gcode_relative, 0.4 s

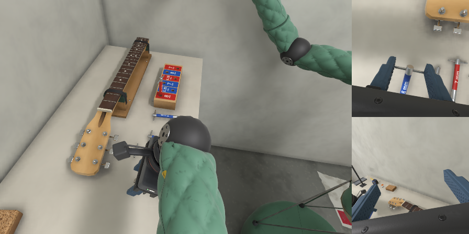R 879 210 460, 6 100 -7, 100 -6 -1, 110. L 520 598 71, 33 33 -88, 71 -70 0, 50. Camera 323 673 527, 50 -45 -74, -61 -79 8

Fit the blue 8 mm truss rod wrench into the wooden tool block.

T2 G91 G1 X-15.6 Y-14.6 Z21.5 A-1.6 B1.2 C0.0 S46.8
